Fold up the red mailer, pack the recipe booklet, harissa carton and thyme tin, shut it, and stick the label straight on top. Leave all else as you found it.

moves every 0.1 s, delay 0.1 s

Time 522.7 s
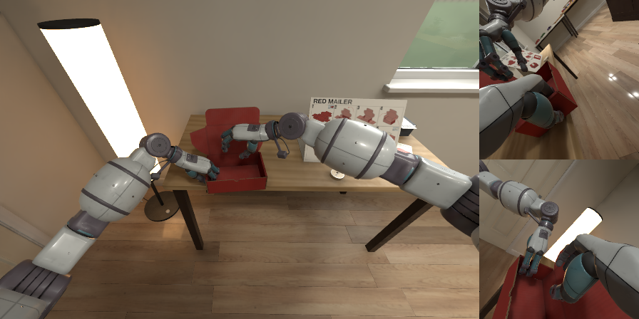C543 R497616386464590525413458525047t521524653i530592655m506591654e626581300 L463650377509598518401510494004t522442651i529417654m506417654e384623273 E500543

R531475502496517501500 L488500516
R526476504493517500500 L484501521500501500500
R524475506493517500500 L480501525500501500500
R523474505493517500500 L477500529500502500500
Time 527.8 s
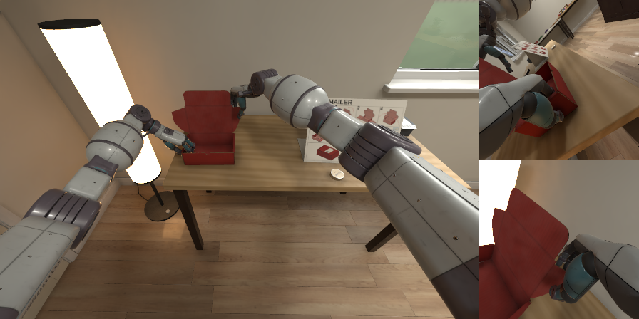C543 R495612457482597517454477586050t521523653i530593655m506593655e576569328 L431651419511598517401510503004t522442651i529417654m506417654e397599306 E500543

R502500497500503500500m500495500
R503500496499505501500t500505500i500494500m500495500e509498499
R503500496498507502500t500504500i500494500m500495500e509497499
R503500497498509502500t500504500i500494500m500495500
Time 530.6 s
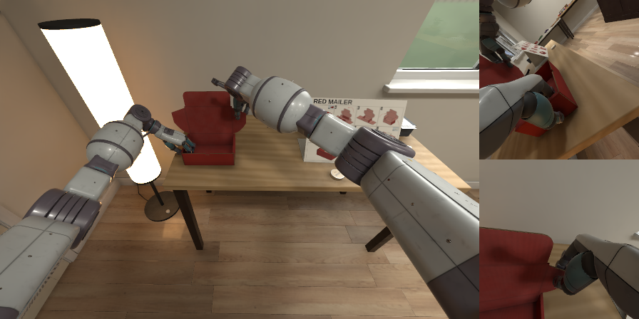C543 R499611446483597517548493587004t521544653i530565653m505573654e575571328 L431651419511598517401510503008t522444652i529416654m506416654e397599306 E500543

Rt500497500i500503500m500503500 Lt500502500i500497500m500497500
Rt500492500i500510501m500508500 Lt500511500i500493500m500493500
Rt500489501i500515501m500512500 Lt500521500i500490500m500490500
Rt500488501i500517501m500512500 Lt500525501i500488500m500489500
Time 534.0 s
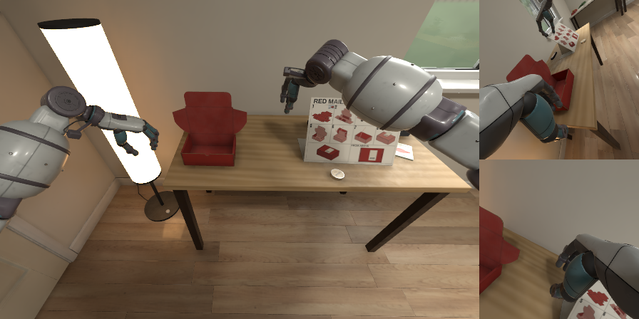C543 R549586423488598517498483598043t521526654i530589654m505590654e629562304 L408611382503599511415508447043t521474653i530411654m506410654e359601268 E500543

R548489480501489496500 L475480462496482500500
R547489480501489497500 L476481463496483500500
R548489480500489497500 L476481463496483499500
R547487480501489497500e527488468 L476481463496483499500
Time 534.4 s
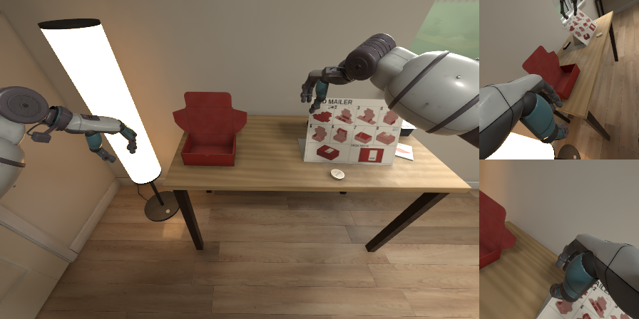C543 R568581415491598517482481597043t521526654i530589654m505590654e643558291 L398603367500600506432505427043t521474653i530411654m506410654e347595251 E500543

R547489480501489497500e525488468 L476480463496483500500
R547488480501489497500 L476480463496483500500
R547488480500489497500 L478482466496483500500
R547488480500489497500 L486489478497489500500
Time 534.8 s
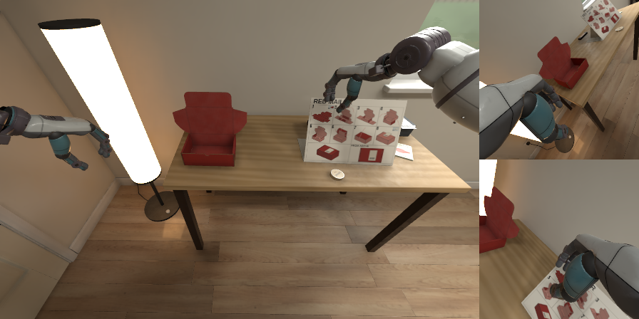C543 R588576406493598518466481592043t521526654i530589654m505590654e654554277 L388595351500600502452502412043t521474653i530411654m506410654e338585233 E500543

R547489481501489496500
R547490482501489496500
R543491483500490497500e512491476
R528493488500494498500
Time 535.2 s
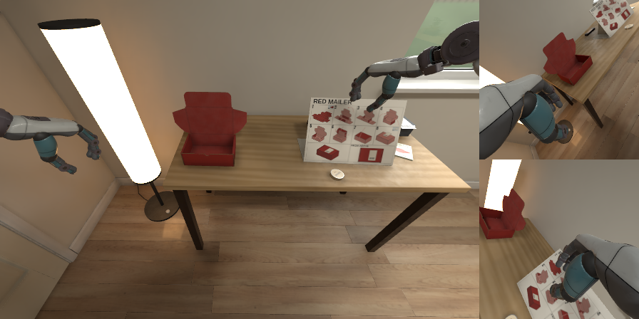C543 R608571398495598519450481585043t521526654i530589654m505590654e661551265 L386593347500600500458500409043t521474653i530411654m506410654e336582227 E500543

L499500499
hold
R498501501499500500500
hold
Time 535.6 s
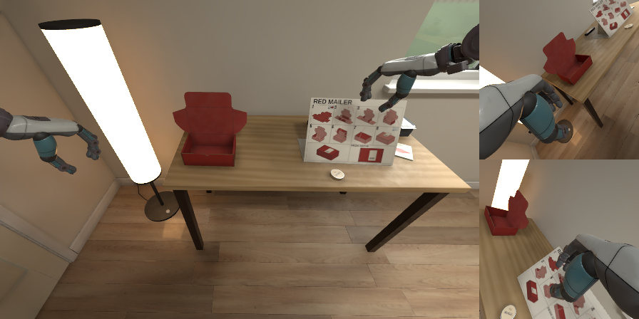C543 R612570396495598519447482583043t521526654i530589654m505590654e663550262 L385593347500600500458500409043t521474653i530411654m506410654e336582227 E500543

hold
hold
R500500500
L500500500
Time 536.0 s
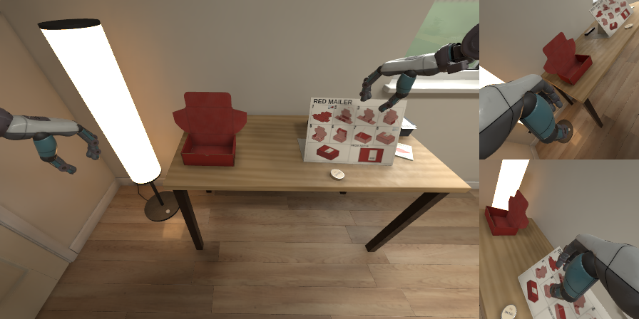C543 R612570396495598518447482583043t521526654i530589654m505590654e663550262 L385593347500600500458500409043t521474653i530411654m506410654e335582227 E500543

L501500500
hold
hold
hold
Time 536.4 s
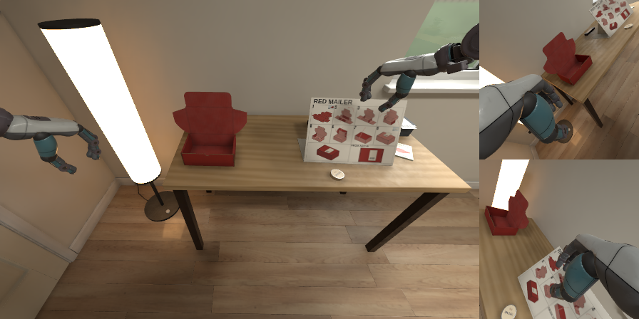C543 R612570396495598518447482583043t521526654i530589654m505590654e663550262 L386593347500600500458500409043t521474653i530411654m506410654e336582227 E500543

B502499500
B508495500
B518488500
B527482500
L503501504 B536476500
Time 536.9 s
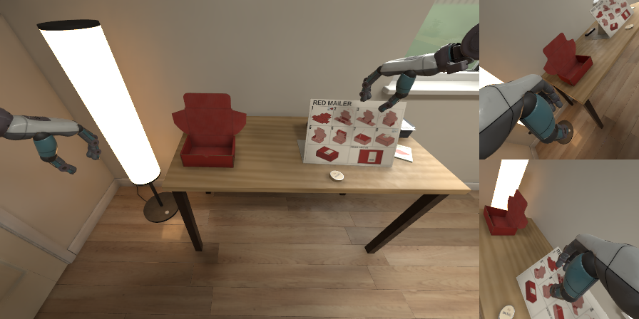C543 R612569396496598519447482583043t521526654i530589654m505590654e664550263 L386593347500600501458501409043t521474653i530411654m506410654e337582229 E500543

B543472499
B549468499
B553465500
B556464500
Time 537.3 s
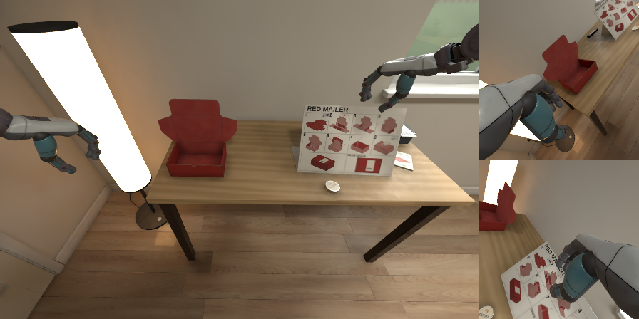C543 R612570396495598518447482583043t521526654i530589654m505590654e663550262 L386593347500600500458500409043t521474653i530411654m506410654e336582227 E500543

B557463500
B556463500
B554465500
B550468500
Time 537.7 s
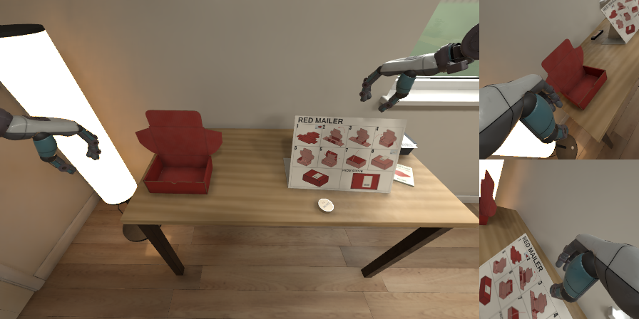C543 R612570396495598518447482583043t521526654i530589654m505590654e663549261 L386593347500600500458500409043t521474653i530411654m506410654e335582227 E500543

B544471499
B537475500
B529481500
B521487500
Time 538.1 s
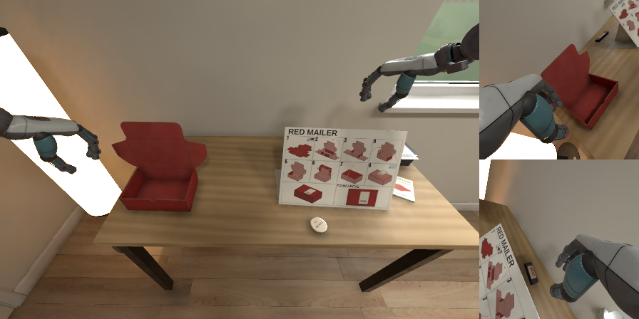C544 R612570396495598518447482583043t521526654i530589654m505590654e662549261 L385593347500600500458500409043t521474653i530411654m506410654e335582226 E500543

B511493499
hold
hold
hold
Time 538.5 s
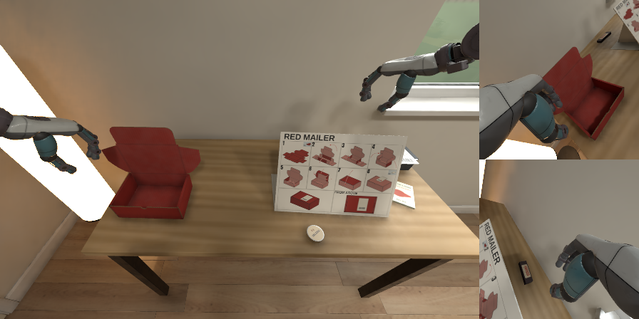C544 R612570396495598518447482583043t521526654i530589654m505590654e662549261 L385593347500600500458500409043t521474653i530411654m506410654e335582226 E500543

hold
hold
hold
hold
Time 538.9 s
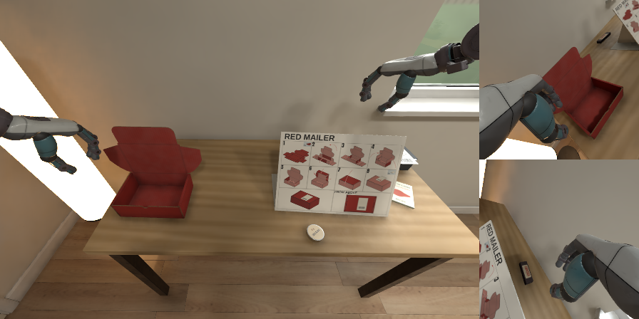C543 R612570396495598518447482583043t521526654i530589654m505590654e663550262 L386593347500600500458500409043t521474653i530411654m506410654e336582227 E500543

hold
R516487492501496499500i500501500m500501500
R533478486501492497500t500496499i500505500m500504500
R546479481501490497500t500492499i500508500m500508500
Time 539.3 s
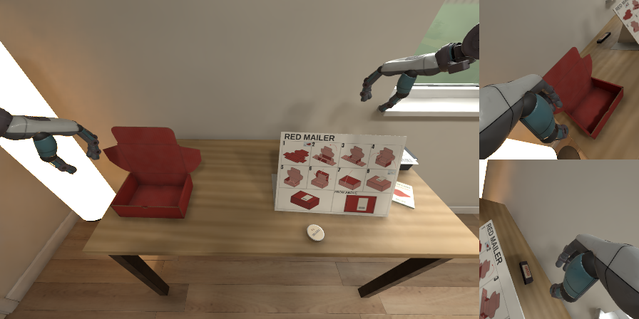C543 R614569395495598518445482582044t521526654i530590654m505590654e663549261 L386593347500600500458500409043t521474653i530411654m506410654e336582227 E500543

R549489479501489497500t500489500i500510500m500510500
R550496479501488497500t500489500i500511500m500511500
R549499480501488496500t501489500i500511500m500511500
R549501480501488496500t501489500i500511500m500511500e505493488
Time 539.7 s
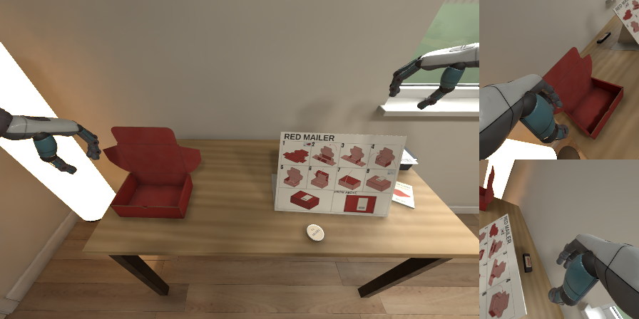C543 R634563387497598520432483572065t521515653i530601655m505601654e666547254 L386593347500600500458500409043t521474653i530411654m506410654e336582227 E500543

R549503480501489496500t500488500i500511500m501511500
R544513481500490497500t500489500i500509500m501509500
R537525484500491497500t500493500m500506500
R527539489500494497500
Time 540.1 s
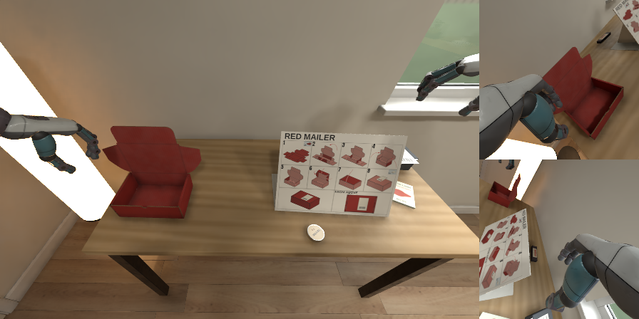C543 R653564379498597522421485559093t521501653i530615655m506615654e668545248 L386592347500600500458500409043t521474653i530411654m506410654e336582227 E500543

R519546494500496498500
R512550496500497499500
R508550496500498499500
R506550497500499499500
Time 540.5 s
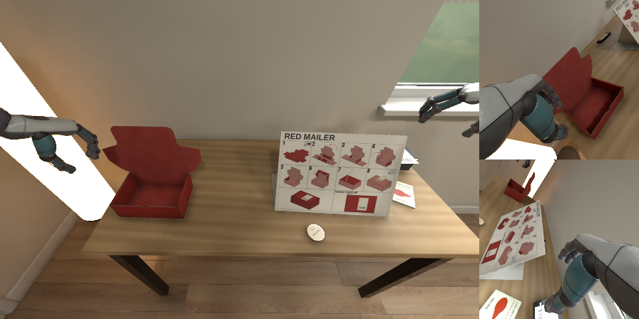C543 R662582375499597523416487553099t521498653i530617655m506618654e669548245 L386592347500600500458500409043t521474653i530411654m506410654e335582227 E500543

R506550497500499499500
R506550498500498499500e499507499
R507550498e499506501
R506549498500499500500
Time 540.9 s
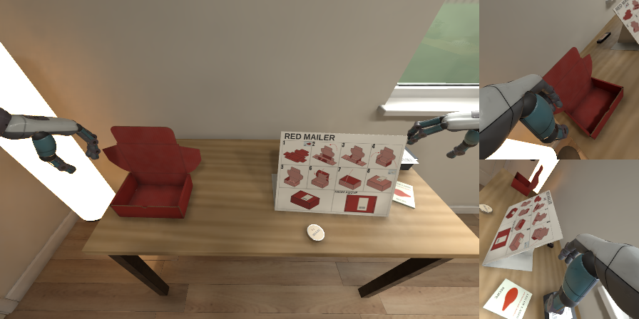C543 R665603374499597523415488551099t521498653i530617655m506618654e669552243 L386592347500600500458500409043t521474653i530411654m506410654e335582227 E500543

R506551497500499500500
R506549497500498499500
R506546497
R503530498
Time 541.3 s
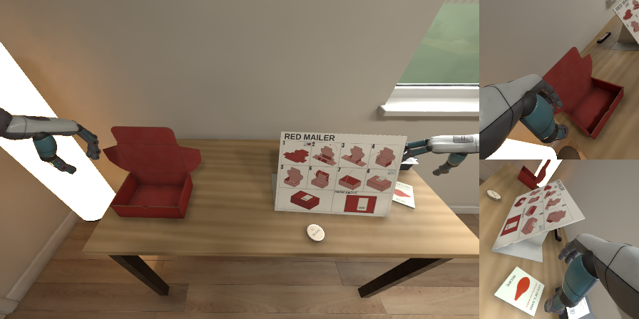C543 R668624373499597523414488549099t521498653i530617655m506618654e668557245 L386593347500600500458500409043t521474653i530411654m506410654e336582227 E500543

hold
hold
hold
R500500500
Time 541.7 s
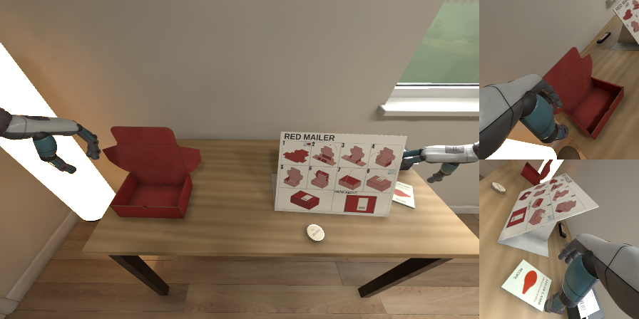C543 R668631373499597523414488549099t521498653i530617655m506618654e667560245 L386593347500600500458500409043t521474653i530411654m506410654e335582227 E500543

hold
R499507498498500500500
R496517494493500500500
R493526491489500500500
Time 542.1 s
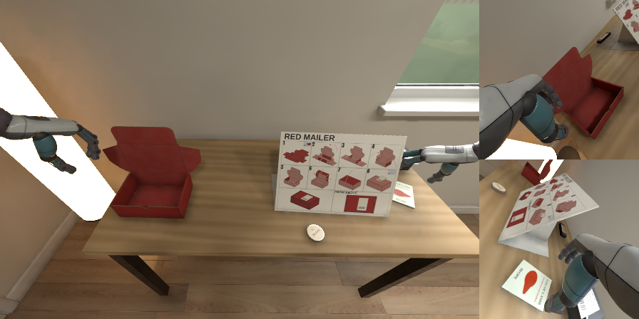C543 R668632372500598522414489549099t521498653i530617655m506618654e667560246 L386593347500600500458500409043t521474653i530411654m506410654e335582227 E500543

R493529492488500500500
R496528493489500500500
R497527496491500500500e493509518
R499522498494500500500
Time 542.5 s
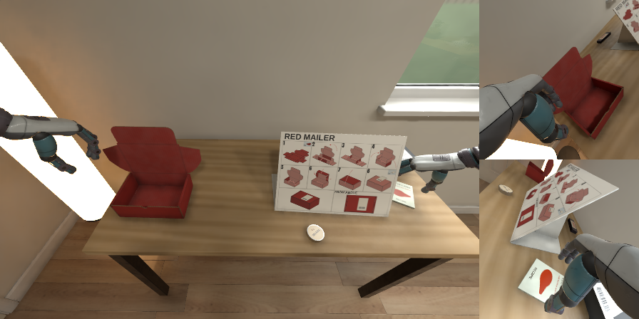C543 R666644368499600506414496550099t521498653i530617655m506618654e665565251 L386593347500600500458500409043t521474653i530411654m506410654e336582227 E500543

R499517500497500500500
R500511499
hold
hold
